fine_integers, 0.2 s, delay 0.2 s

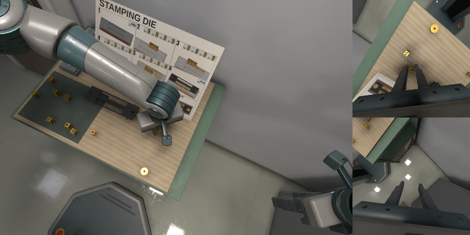R 511 -475 205, 0 1 -100, 61 -79 0, 50. L 555 -73 48, 0 0 -100, -74 68 0, 25. Base. Camera 381 -155 717, 35 7 -94, 46 -88 10
51088,-47537,20532,-29653,-10183,-84,5001,55451,-7255,4840,-12648,28731,17,2501,0,0,0

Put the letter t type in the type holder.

51080,-47545,20529,-29652,-10184,-81,5001,55442,-7201,4045,-12681,28790,-62,1,-2,1,1
